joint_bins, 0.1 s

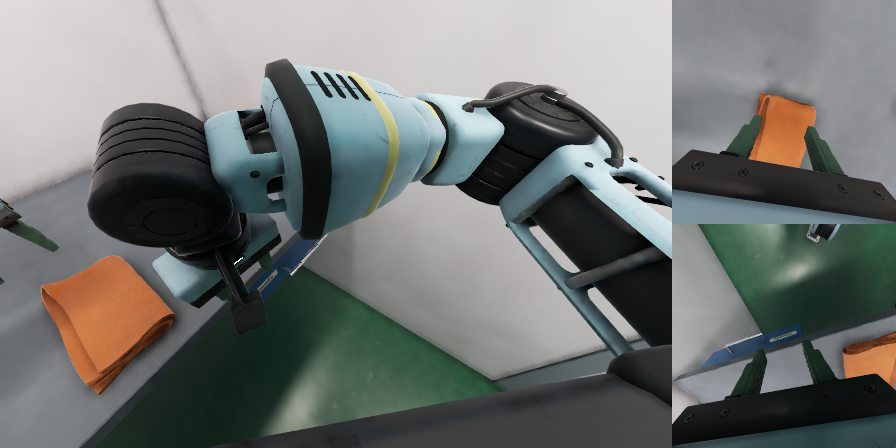R joints 129 0 -83 105 88 -94 65, 389 93 939, 18 5 -98, -63 77 -8, 50. L joints 128 78 -83 111 -94 96 82, 473 450 938, 16 9 -98, 76 -65 6, 60. Torso joints 336. Base. Head -8 48. Camera 215 -12 1235, 66 -9 -74, -14 -99 0

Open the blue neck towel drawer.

128 128 128 128 128 128 128 116 128 130 128 127 128 128 126 139 128 129 125 127 128 128
